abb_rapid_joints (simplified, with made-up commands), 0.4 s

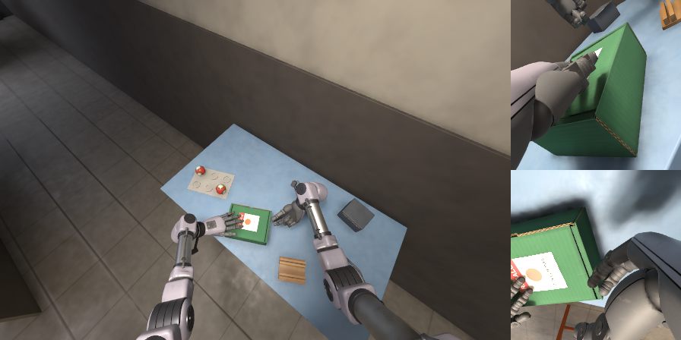R joints 14 4 76 43 -104 80, 417 -142 162, -27 94 -21, -2 -22 -98, 42, tips 15 19 124, 23 76 126, 5 75 125, -11 40 66, -27 38 59. L joints 17 -2 55 54 -73 -100, 443 90 50, 4 -27 -96, -12 96 -27, 22, tips 55 -104 74, 29 -136 104, 5 -146 110, -20 -143 99, -44 -122 86. Torso joints 701. Base. Head -12 60. Camera 225 -14 978, 49 -10 -87, -21 -98 0
T_ROB_R: MoveAbsJ [13.7,4.4,75.8,43.4,-103.8,80.1], v10, fine, tool0;
T_ROB_R: g_MoveTo 41.9;
T_ROB_R: Set_thumb [15.4,18.6,124.4];
T_ROB_R: Set_index [23.1,75.6,125.5];
T_ROB_R: Set_middle [5.0,75.3,125.1];
T_ROB_R: Set_ring [-11.3,40.4,65.6];
T_ROB_R: Set_little [-27.1,37.8,59.0];
T_ROB_L: MoveAbsJ [17.1,-1.6,54.8,53.8,-72.9,-100.2], v10, fine, tool0;
T_ROB_L: g_MoveTo 22.1;
T_ROB_L: Set_thumb [55.4,-103.9,74.0];
T_ROB_L: Set_index [29.4,-136.3,104.4];
T_ROB_L: Set_middle [5.0,-145.7,109.6];
T_ROB_L: Set_ring [-19.9,-143.2,98.5];
T_ROB_L: Set_little [-44.2,-121.8,85.7];
Set_torso [701.3];
Set_base [0.0,0.0,0.0];
Set_head [-11.9,60.0];

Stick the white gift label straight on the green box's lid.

T_ROB_R: MoveAbsJ [11.7,7.5,81.9,47.4,-107.0,82.8], v80, fine, tool0;
T_ROB_R: g_MoveTo 75.9;
T_ROB_R: Set_thumb [15.4,-0.2,124.4];
T_ROB_R: Set_index [24.7,92.9,125.6];
T_ROB_R: Set_middle [5.0,93.4,125.2];
T_ROB_R: Set_ring [-11.5,40.5,65.5];
T_ROB_R: Set_little [-27.1,37.8,59.1];
T_ROB_L: MoveAbsJ [16.6,-4.1,52.9,51.6,-70.3,-101.1], v80, fine, tool0;
T_ROB_L: g_MoveTo 26.6;
T_ROB_L: Set_thumb [55.5,-103.9,74.0];
T_ROB_L: Set_index [30.7,-143.3,97.0];
T_ROB_L: Set_middle [5.0,-148.7,107.6];
T_ROB_L: Set_ring [-19.9,-144.9,97.4];
T_ROB_L: Set_little [-44.3,-121.6,85.7];
Set_base [-0.1,-0.1,0.0];
